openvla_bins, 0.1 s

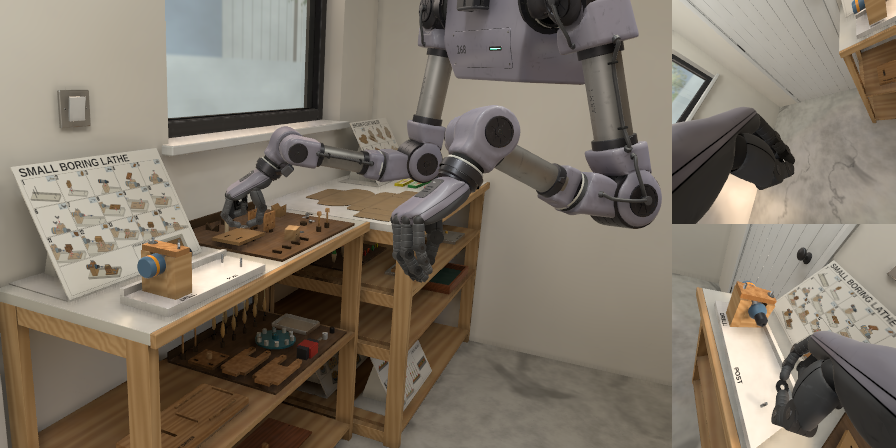R -217 9 1423, -4 97 25, -98 2 -22, 6, tips 16 31 108, 22 59 109, 5 45 65, -12 42 57, -28 40 52. L 120 68 881, 4 99 10, 96 -6 27, 0, tips 15 -41 124, 21 -51 125, 5 -50 125, -11 -51 122, -29 -52 109. Base. Camera 493, 4 -97 -25

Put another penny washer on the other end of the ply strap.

119 128 112 129 110 124 0 128 128 128 128 128 128 128 128 128 128 128 128 128 128 128 128 128 128 128 128 128 0 128 128 128 128 128 128 128 128 128 128 128 128 128 128 128 128 128 128
